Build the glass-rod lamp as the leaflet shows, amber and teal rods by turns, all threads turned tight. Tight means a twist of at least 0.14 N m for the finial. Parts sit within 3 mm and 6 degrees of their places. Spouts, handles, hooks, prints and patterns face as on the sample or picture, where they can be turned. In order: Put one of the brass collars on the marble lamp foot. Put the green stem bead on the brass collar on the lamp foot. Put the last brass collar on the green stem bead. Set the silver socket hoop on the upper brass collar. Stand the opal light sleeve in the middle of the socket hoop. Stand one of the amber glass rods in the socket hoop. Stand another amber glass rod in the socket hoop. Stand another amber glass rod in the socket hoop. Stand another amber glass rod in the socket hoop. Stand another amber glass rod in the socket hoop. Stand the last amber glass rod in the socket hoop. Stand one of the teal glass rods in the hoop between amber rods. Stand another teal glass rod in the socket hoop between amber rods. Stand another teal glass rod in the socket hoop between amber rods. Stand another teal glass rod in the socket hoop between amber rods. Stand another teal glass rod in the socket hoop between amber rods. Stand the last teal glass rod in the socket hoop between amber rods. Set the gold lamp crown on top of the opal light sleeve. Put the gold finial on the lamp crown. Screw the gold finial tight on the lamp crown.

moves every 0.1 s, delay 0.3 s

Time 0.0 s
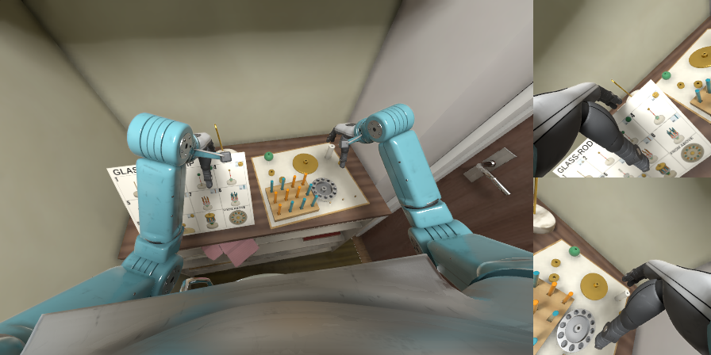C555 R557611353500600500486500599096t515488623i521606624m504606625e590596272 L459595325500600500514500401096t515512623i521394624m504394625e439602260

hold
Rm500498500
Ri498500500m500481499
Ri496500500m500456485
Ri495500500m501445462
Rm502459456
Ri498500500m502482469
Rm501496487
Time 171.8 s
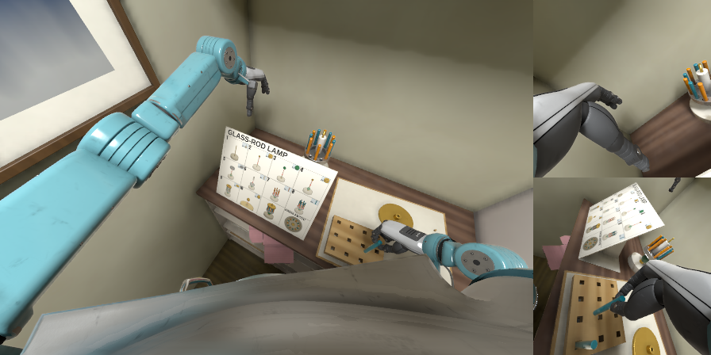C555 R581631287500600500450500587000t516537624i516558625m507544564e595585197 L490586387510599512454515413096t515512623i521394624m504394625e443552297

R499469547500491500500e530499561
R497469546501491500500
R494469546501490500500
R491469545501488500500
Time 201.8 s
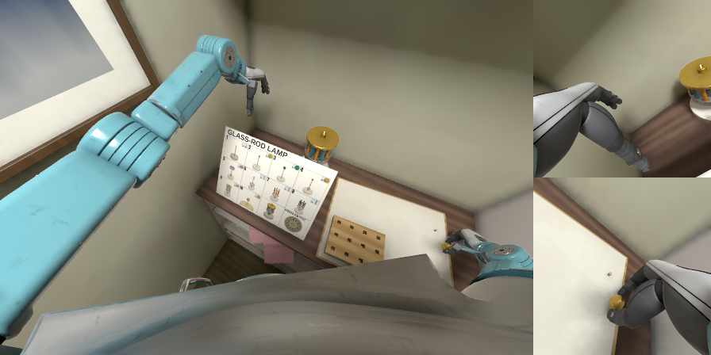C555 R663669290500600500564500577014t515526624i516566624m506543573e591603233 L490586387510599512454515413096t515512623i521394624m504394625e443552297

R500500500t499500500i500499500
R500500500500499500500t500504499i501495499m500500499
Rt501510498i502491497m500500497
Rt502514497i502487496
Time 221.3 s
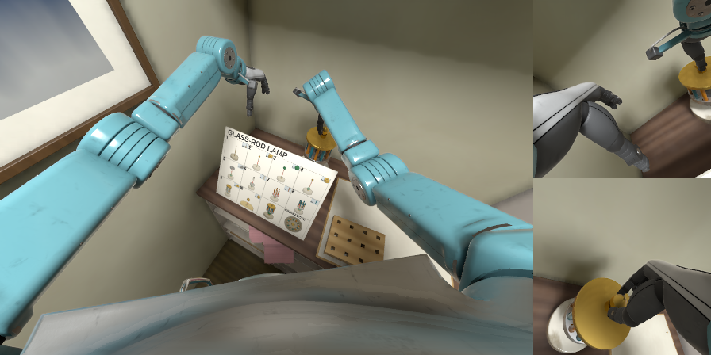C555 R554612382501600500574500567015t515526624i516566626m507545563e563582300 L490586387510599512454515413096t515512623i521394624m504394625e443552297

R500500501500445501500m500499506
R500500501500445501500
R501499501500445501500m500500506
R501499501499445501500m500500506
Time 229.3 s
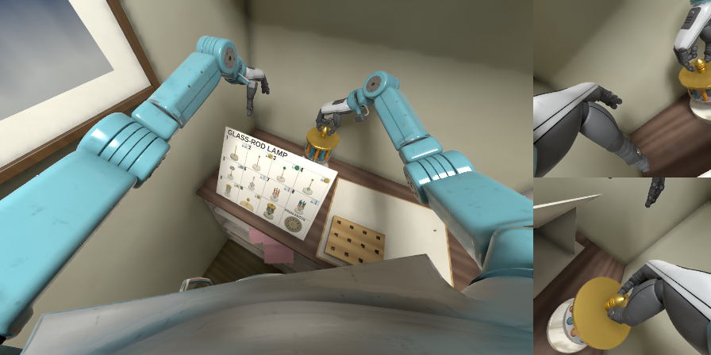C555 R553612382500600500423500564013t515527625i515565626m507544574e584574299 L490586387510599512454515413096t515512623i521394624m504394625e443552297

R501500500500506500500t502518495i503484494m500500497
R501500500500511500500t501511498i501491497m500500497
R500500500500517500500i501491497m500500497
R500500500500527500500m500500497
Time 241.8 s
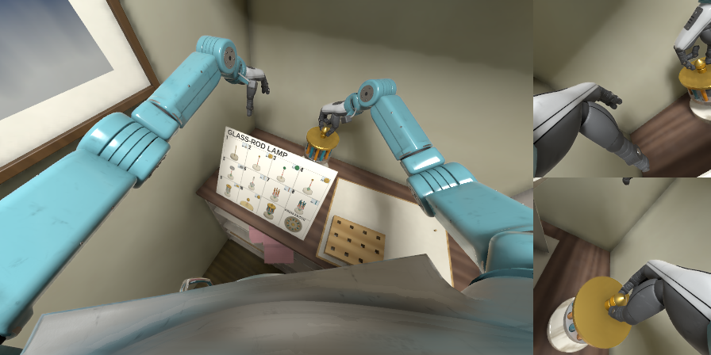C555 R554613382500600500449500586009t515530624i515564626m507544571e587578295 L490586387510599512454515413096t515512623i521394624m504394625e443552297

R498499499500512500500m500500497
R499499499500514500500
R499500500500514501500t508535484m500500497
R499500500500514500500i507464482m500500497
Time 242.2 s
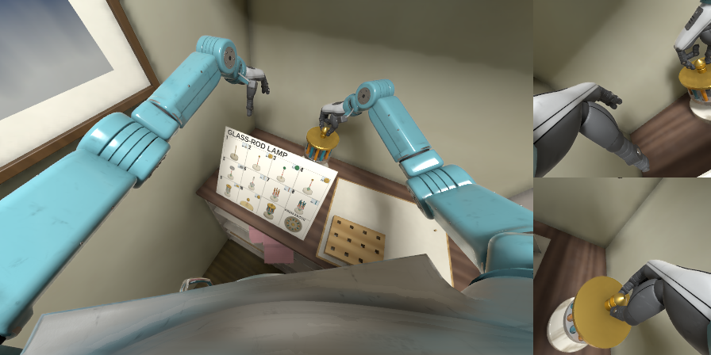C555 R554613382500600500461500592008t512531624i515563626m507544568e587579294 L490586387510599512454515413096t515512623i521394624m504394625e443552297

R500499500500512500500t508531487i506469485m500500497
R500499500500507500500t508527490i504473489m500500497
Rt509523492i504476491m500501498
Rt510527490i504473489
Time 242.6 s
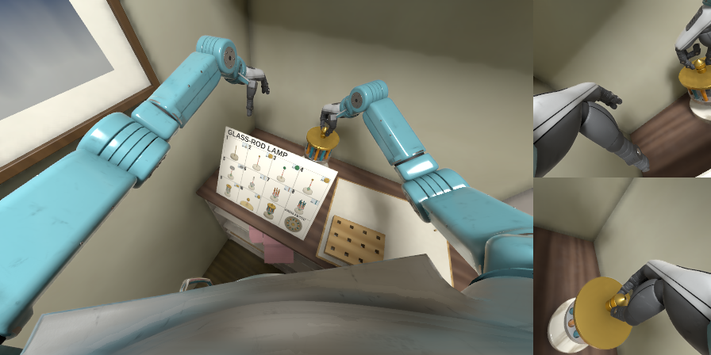C555 R553613382499600500480500598008t511531624i515563625m507544564e586581293 L490586387510599512454515413096t515512623i521394624m504394625e443552297

Rt509523492i501476490
Rt509520494i502480493
Rt510524491i504477491
Rt510528489i505473489
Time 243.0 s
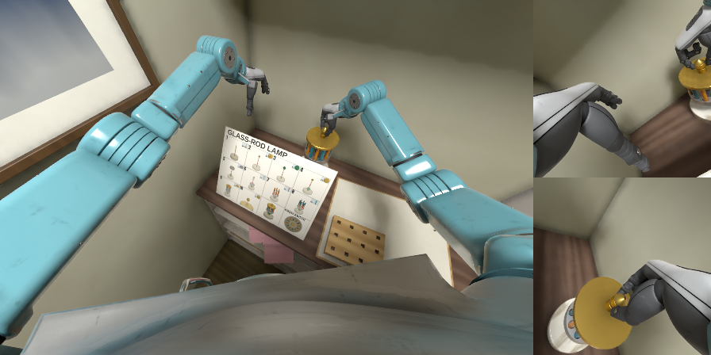C555 R553613382500600500481500598009t511530624i515563626m507545562e585582293 L490586387510599512454515413096t515512623i521394624m504394625e443552297

Rt511531487i506470487
Rt512534485i507467484
Rt512536483i507465482
hold
Ri507465483
R500499500500503500500
R500499500500506500500
R500499500500510500500
R500499500500514500500
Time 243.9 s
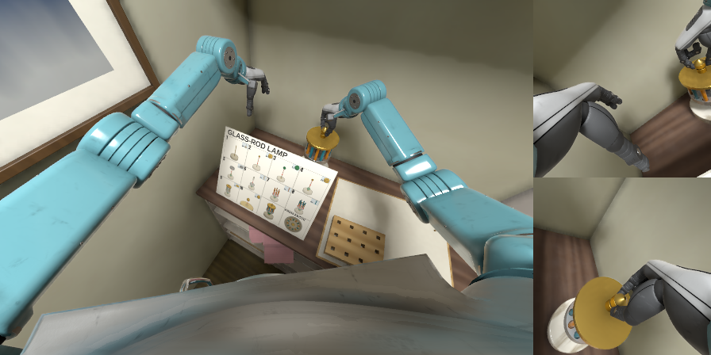C555 R553613382500600500483500598009t512530624i516563626m507545562e585582293 L490586387510599512454515413096t515512623i521394624m504394625e443552297

R500499500500516500500
R500499500500517500500t513536483
R500499500500517499500e492500503
R500499500500516499500
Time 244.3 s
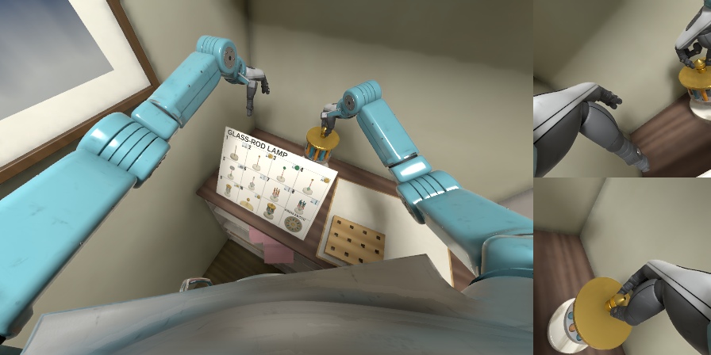C555 R553613382499600500501500600008t512530624i516562626m507545562e583583293 L490586387510599512454515413096t515512623i521394624m504394625e443552297

R500499500500512500500
Rt514537482i506466483
hold
hold
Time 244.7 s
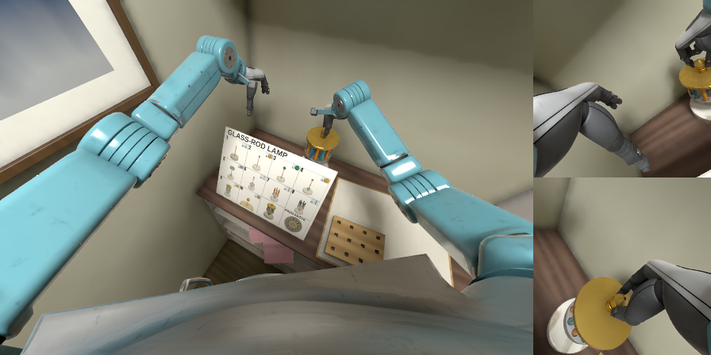C555 R553613382500600500522500597008t511530624i516562626m507545562e580583294 L490586387510599512454515413096t515512623i521394624m504394625e443552297

R500499500500495500500t511525491i503477491
R500498500500491500500t503506499i501494499
R500495500500493500500t500499500i500501500
R500491500i501500500
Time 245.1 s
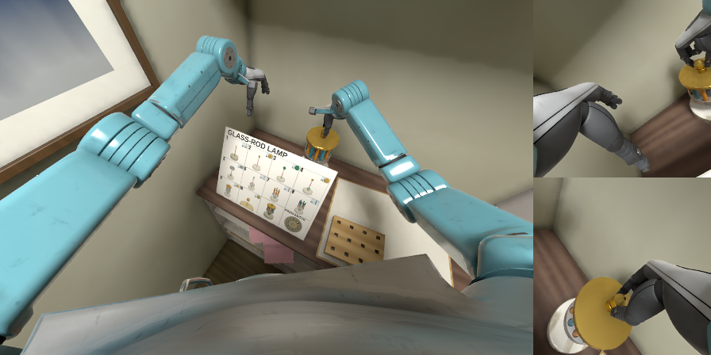C555 R553613382499600500520500598009t511530624i516562626m507545562e580583294 L490586387510599512454515413096t515512623i521394624m504394625e443552297

R500483500i500500499
R500476499
R499471496t500496499i500503499m500500501
R497471493t502497500i499504500m500499505
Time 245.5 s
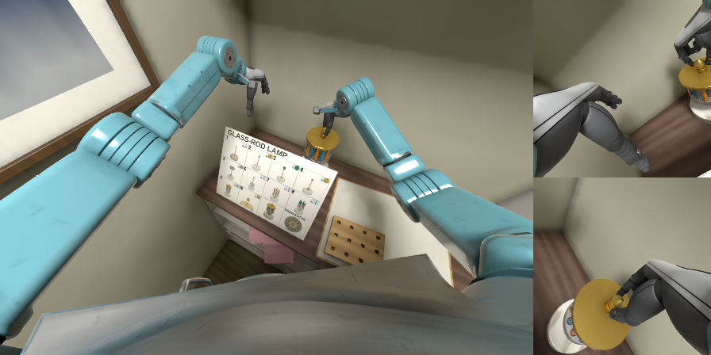C555 R553609382499600500514500599012t511528624i516565626m507545562e581582295 L490586387510599512454515413096t515512623i521394624m504394625e443552297

R496474490t503492500i499509500m500499506
R496480489t503489500i499512500m500500506
R498488493t502485500i500516500m499500506
Rt501487500i500513500m499500505
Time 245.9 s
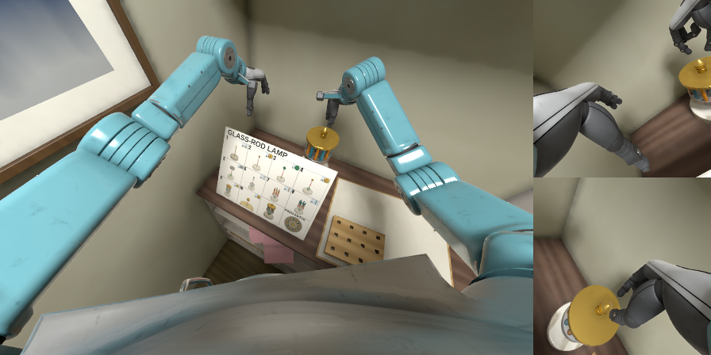C555 R552597379499600501514499599017t513525624i516569625m507544567e582579297 L490586387510599512454515413096t515512623i521394624m504394625e443552297

Rm500499504
R500501500
hold
hold
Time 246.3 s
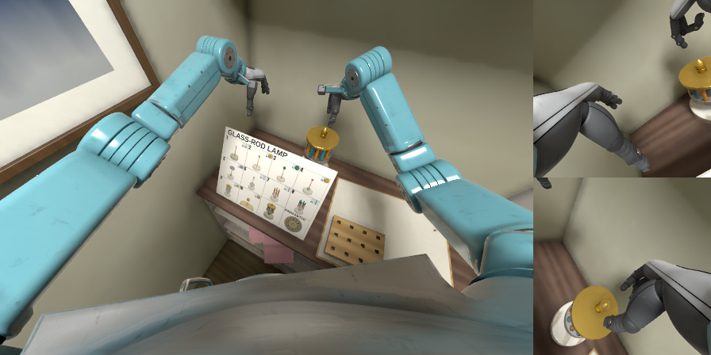C555 R552594377499600500514500599040t515509624i515585625m506544573e582578297 L490586387510599512454515413096t515512623i521394624m504394625e443552297

hold
R499501500
hold
hold
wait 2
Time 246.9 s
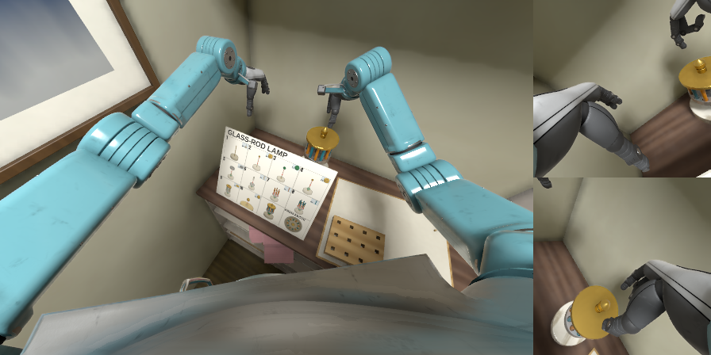C555 R551594377499600500514500599042t515508624i515586625m507543574e582579297 L490586387510599512454515413096t515512623i521394624m504394625e443552297

hold
hold
hold
hold
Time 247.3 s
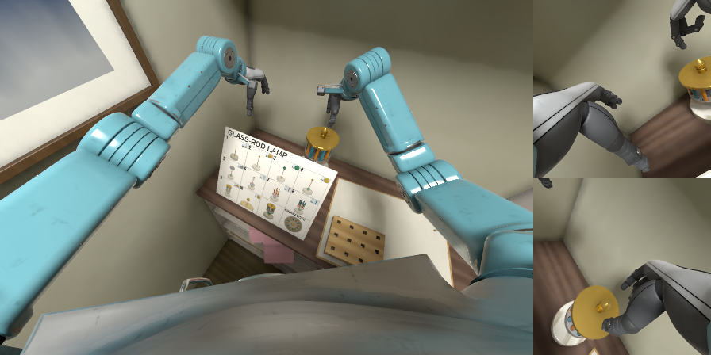C555 R551594377499600500514500599042t515508624i515586625m507543574e582579297 L490586387510599512454515413096t515512623i521394624m504394625e443552297

hold
hold
hold
hold
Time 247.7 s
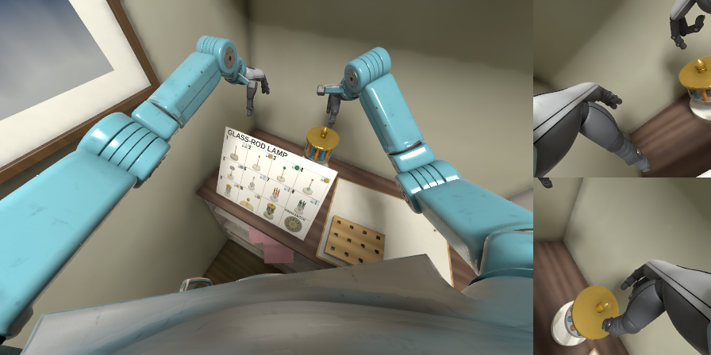C555 R551594377499600500514500599042t515508624i515586625m507543574e582579297 L490586387510599512454515413096t515512623i521394624m504394625e443552297

done
